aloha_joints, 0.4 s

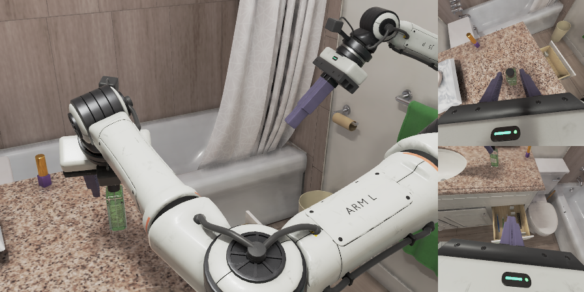R joints 76 8 -63 88 -104 72 -2, 490 162 499, 16 64 -75, 97 -24 0, 0. L joints 126 104 -113 96 -83 67 -23, 451 564 467, 60 -15 -78, -25 -97 0, 50. Torso joints 326. Camera -261 713 900, 80 -40 -45, -45 -89 0
[2.206, 1.820, -1.977, 1.675, -1.449, 1.174, -0.401, 0.39, 1.324, 0.132, -1.107, 1.534, -1.824, 1.259, -0.037, 0.00, 0.326]

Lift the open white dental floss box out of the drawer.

[2.177, 1.745, -1.861, 1.787, -1.475, 1.262, -0.164, 0.18, 1.071, 0.352, -1.054, 1.579, -1.767, 1.018, -0.353, 0.49, 0.326]
